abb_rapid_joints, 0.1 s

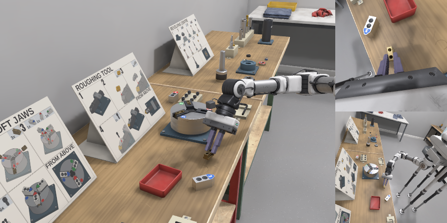R joints 63 71 -90 121 -93 64 -21, 682 124 51, 14 59 -79, 97 -24 -1, 13. Torso joints 636. Base. Camera 396 1119 688, 37 -82 -43, -91 -41 -1
MoveAbsJ [63.0,71.4,-90.4,121.0,-92.9,63.8,-21.2], vmax, fine, tool0;
g_MoveTo 13.5;
Set_torso [635.5];
Set_base [0.0,0.0,0.0];

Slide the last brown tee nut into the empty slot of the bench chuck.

MoveAbsJ [67.2,74.0,-89.4,125.3,-101.1,65.6,-2.0], vmax, fine, tool0;
g_MoveTo 0.4;
